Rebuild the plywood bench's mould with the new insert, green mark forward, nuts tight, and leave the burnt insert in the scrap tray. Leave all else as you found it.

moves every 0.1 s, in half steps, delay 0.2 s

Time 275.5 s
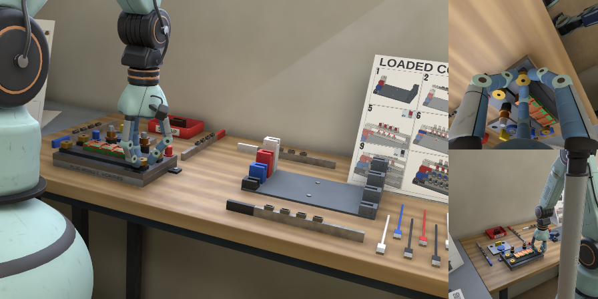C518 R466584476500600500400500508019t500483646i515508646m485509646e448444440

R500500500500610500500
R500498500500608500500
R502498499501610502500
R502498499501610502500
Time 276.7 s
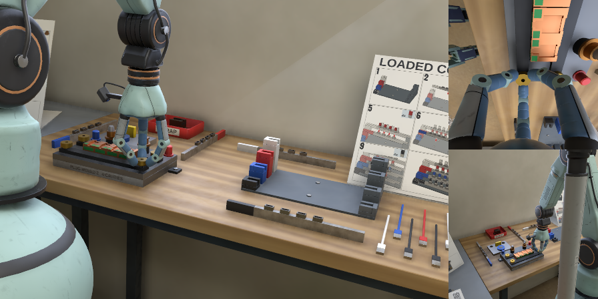C518 R466584476500600500585500553019t500482646i515508646m485509646e448444440

R500498500500608500500
R500498500500610500500
R500498500500612500500
R500498500501612502500
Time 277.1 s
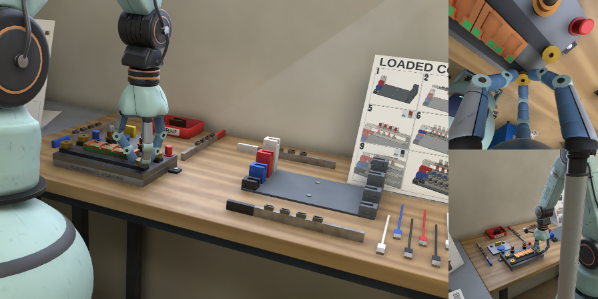C518 R466584476500600500596500473019t500482646i515508646m485509646e448444440

R500498500501610502500
R500498500500608500500
R500498500500612500500
R500498500500604500500
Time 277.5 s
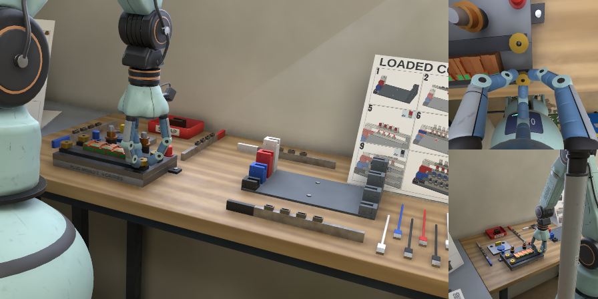C518 R466584476500600500545500411019t500482646i515508646m485509646e448444440

R500498500500564500500
R500498500500524500500
hold
hold
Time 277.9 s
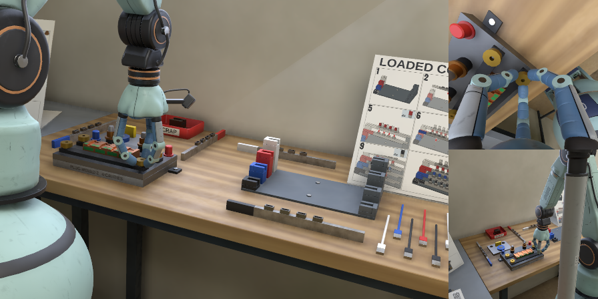C518 R466584476500600500478500402019t500482646i515508646m485509646e448444440

hold
hold
R500496500
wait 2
R500492500500496500500t500511495i485492492m514491492
R500488500500484500500t500504499i495497498m505497498
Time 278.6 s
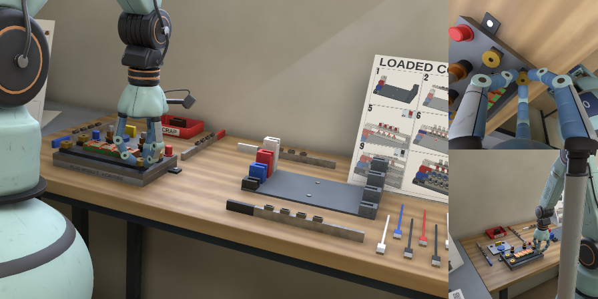C518 R466584476500600500476500403019t500482646i515508646m485508646e448444440

R500484500500446500500t500499500i501500500m499501500
R500482500502408499500t500497500i503501500m498502500
R500490500500388500500t500496500i504502500m497502500
R500498500499386498500i504503500m496502500
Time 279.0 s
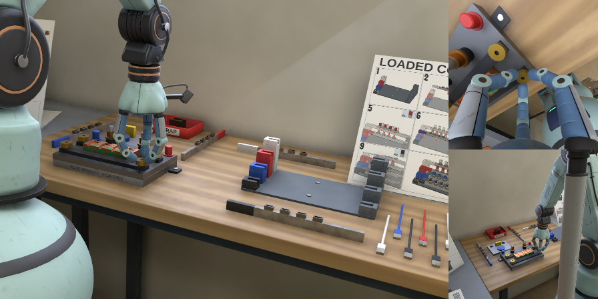C518 R466582476500600500505500400019t500482646i515508646m484508646e447443439

R500500500499384498500t500498500i503502500
R500500500500386500500
R500500500500386500500m499501500
R500500500499384498500
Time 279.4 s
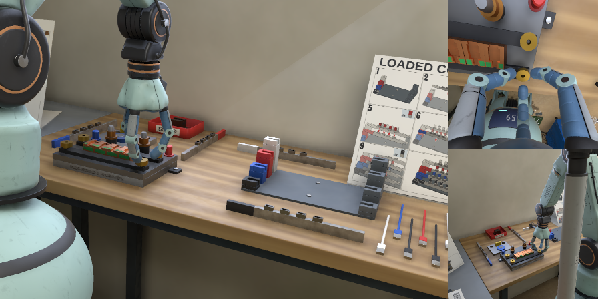C518 R466581476501600500579500438028t500478646i519511647m481511646e447443438

R500500500499386498500
R500500500500386500500
R500500500500384500500
R500500500500384500500
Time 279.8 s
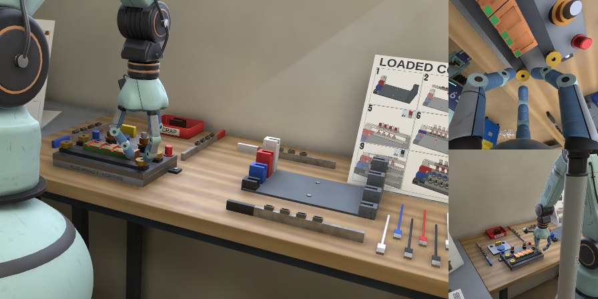C518 R466581476501600500598499520030t500477646i520511647m480511646e447443438

R500500500499386498500
R500500500499386498500
R500500500499386498500
R500500500500384500500
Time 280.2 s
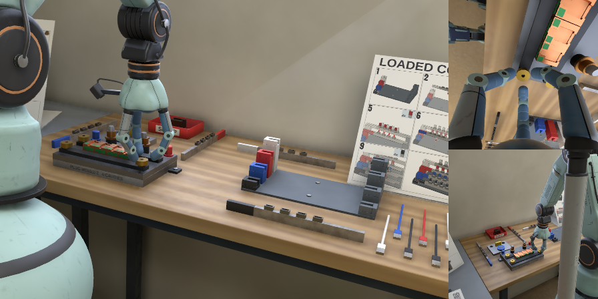C518 R466581476501600500548499588030t500477646i520511647m480512646e447443438

R500500500500386500500
R500500500499386498500
R500500500499386498500
R500502500499386498500
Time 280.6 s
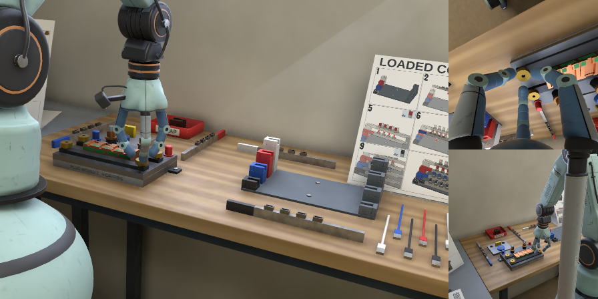C518 R466581476500600501464500593030t500477646i520511647m480512646e447443438

R500504500499384498500
R500506500500386500500
R500510500500386500500
R500512500499392498500
